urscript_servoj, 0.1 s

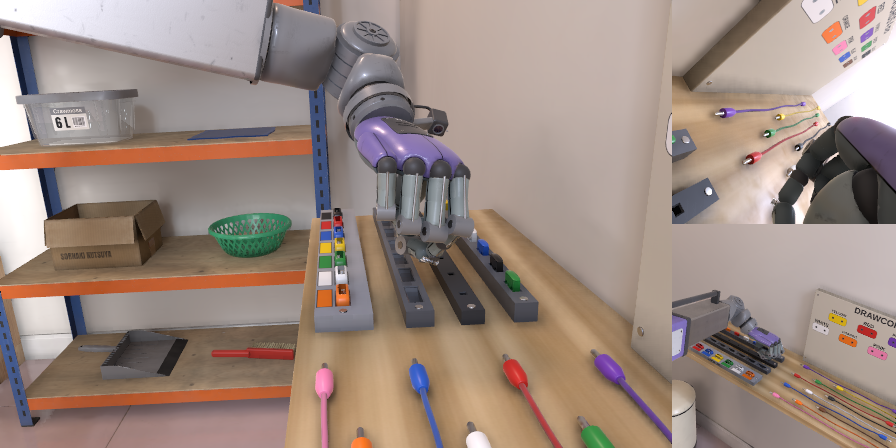R joints -27 75 210 -53 -83 89, 717 166 56, -1 -32 -95, 58 -77 26, 0, tips 18 40 104, 20 53 102, 7 34 79, -8 29 71, -17 31 64. Torso joints 697. Base. Camera 740 -242 212, -22 94 -28, 98 21 -5
servoj([-0.4789, 1.3135, 0.210, -0.9332, -1.4462, 1.5536])
rq_move(255)
set_thumb([0.018, 0.040, 0.104])
set_index([0.020, 0.053, 0.102])
set_middle([0.007, 0.034, 0.079])
set_ring([-0.008, 0.029, 0.071])
set_little([-0.017, 0.031, 0.064])
set_torso([0.697])
set_base([0.000, 0.000, 0.0000])

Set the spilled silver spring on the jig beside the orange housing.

servoj([-0.4995, 1.2878, 0.198, -1.0341, -1.4027, 1.4684])
set_thumb([0.018, 0.042, 0.103])
set_index([0.021, 0.051, 0.101])
set_base([0.000, 0.000, 0.0001])
